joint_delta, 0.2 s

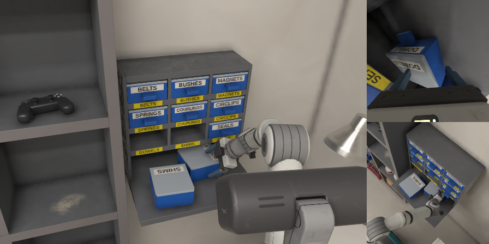R joints 19 24 103 56 41 -146, 664 -79 62, 52 40 -75, -85 17 -50, 90. Torso joints 368. Base. Camera -283 381 868, 81 -29 -51, -32 -95 3

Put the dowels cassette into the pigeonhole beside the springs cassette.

R510490520503503486499 B500500500
